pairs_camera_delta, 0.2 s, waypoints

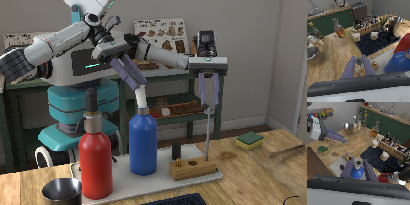R -48 -61 1186, 63 76 -17, -58 31 -76, 37. L 182 0 1199, -2 88 -48, -100 -1 3, 30. Base. Camera 700, 0 -93 -37

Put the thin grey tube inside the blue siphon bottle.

R: position x=+7 y=+7 z=-2 rotation rx=+3.5 ry=-1.9 rz=+4.6 grip=-3 | L: position x=+0 y=+8 z=-4 grip=-21 | base forward=+0 left=+0 turn_left=+0.0
